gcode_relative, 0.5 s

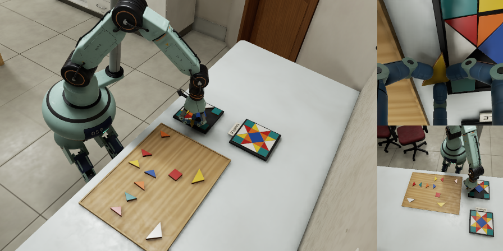R 356 284 45, 0 -2 -100, 44 90 -2, 18, tips 0 -18 132, 14 8 132, -15 8 132. Base. Camera 987 -476 1036, -45 53 -72, 70 71 8

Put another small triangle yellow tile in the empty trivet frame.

G91 G1 X-1.0 Y36.7 Z-12.1 A0.1 B-0.2 C-5.5 S3.6
